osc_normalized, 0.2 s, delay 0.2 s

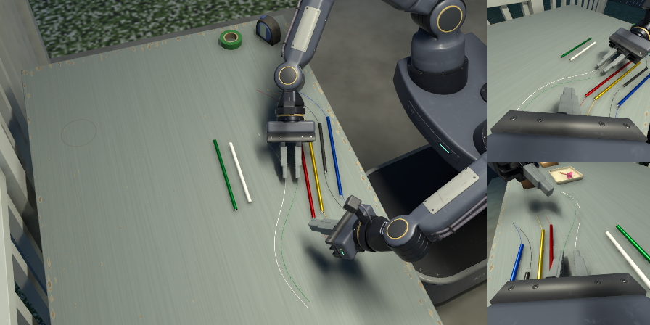R 601 3 23, 36 74 -57, 90 -44 0, 18. L 638 174 73, 38 -72 -57, -88 -47 0, 0. Camera 1058 714 1196, -25 -54 -80, -90 44 -2

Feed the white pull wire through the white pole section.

[0.216, -0.125, -0.007, 0.001, 0.001, 0.131, 0.67, 0.000, -0.002, 0.000, 0.000, 0.000, -0.001, 0.93]
